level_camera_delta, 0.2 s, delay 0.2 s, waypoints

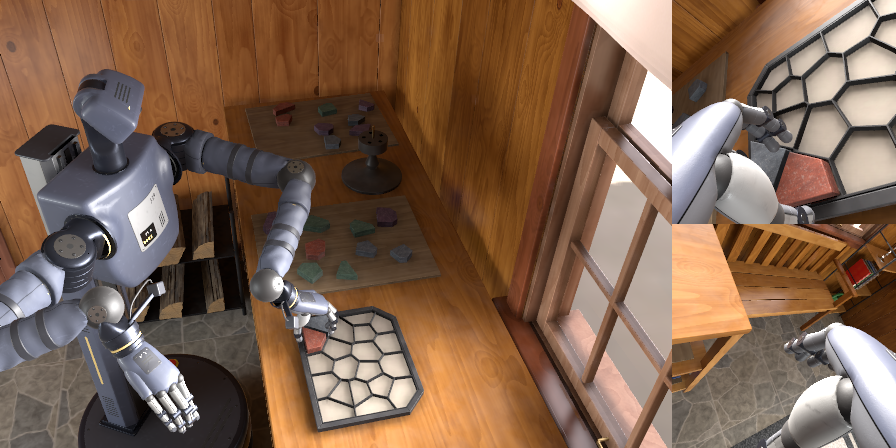R -306 1057 755, 0 100 0, 81 0 -59, 96, tips 15 -12 123, 21 106 124, 4 106 125, -13 107 122, -28 104 102. L -53 1269 1103, 0 100 3, -91 1 -41, 63, tips 15 -6 124, 24 -85 126, 6 -84 126, -10 -42 58, -22 -40 53. Base. Camera 2143, 0 64 76, 100 0 0

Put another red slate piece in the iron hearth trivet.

R500500500500500500500 L495482541499501500505t500501500i499496500m501495500r500501506l501501503
